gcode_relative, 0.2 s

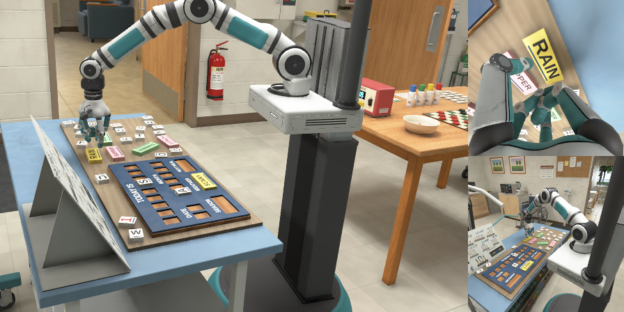R 699 -169 72, -1 1 -100, 25 -97 -1, 50, tips 0 -47 147, -20 7 93, 16 21 147, -15 21 147, 13 4 122. Base. Camera 806 1489 684, -33 -87 -37, -94 33 7

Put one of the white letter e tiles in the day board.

G91 G1 X17.4 Y-47.3 Z-0.4 A0.0 B-0.2 C-13.0 S50.6
